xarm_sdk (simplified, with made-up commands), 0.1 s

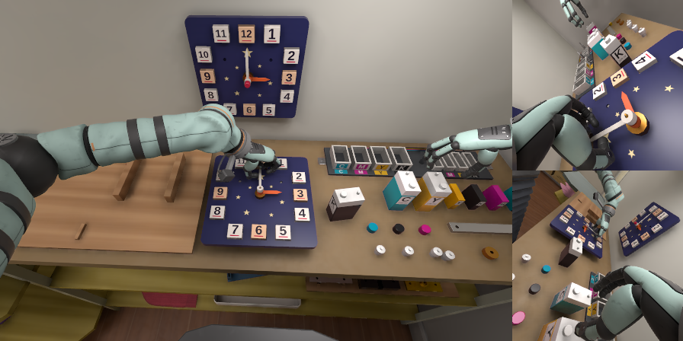R 470 -367 153, 0 0 -100, 40 92 0, 50, tips 12 8 104, 18 71 105, 3 71 105. L 509 9 57, 0 0 -100, -38 92 0, 10, tips 15 -23 91, 15 -55 92, 5 -37 62. Base. Head 3 44. Camera 151 3 542, 61 4 -79, 5 -100 -1
right.set_servo_cartesian([470.3, -367.0, 152.9, -179.9, -0.2, 156.3])
right.set_gripper_position(526)
right.move_thumb(12.4, 8.1, 104.3)
right.move_index(17.9, 70.5, 105.3)
right.move_middle(3.2, 70.7, 105.2)
left.set_servo_cartesian([508.6, 9.0, 57.3, -180.0, 0.2, -157.5])
left.set_gripper_position(106)
left.move_thumb(14.6, -23.3, 90.5)
left.move_index(14.5, -55.2, 91.7)
left.move_middle(5.4, -36.8, 62.2)
base.move(0.0, 0.0, 0.0)
head.move(2.8, 43.9)

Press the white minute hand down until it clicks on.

right.set_gripper_position(524)
right.move_thumb(12.2, 7.9, 104.2)
right.move_index(17.8, 70.0, 105.2)
right.move_middle(3.2, 70.9, 105.3)
left.set_servo_cartesian([508.0, 12.5, 58.7, -180.0, 0.2, -157.5])
left.set_gripper_position(109)
left.move_thumb(14.7, -23.1, 90.5)
left.move_index(14.5, -55.2, 91.6)
left.move_middle(5.4, -36.8, 62.4)
base.move(0.0, 0.1, 0.0)
head.move(2.9, 43.9)
